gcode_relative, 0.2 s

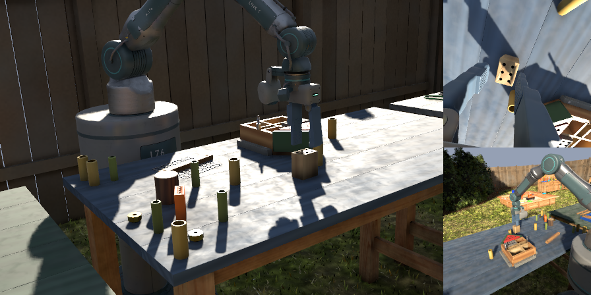R 648 77 853, 0 0 -100, -99 16 0, 52. Base. Camera 1367 -916 1191, -68 68 -28, 71 70 -5

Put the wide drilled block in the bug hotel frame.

G91 G1 X0.8 Y0.3 Z-18.0 A0.0 B0.0 C0.2 S51.9
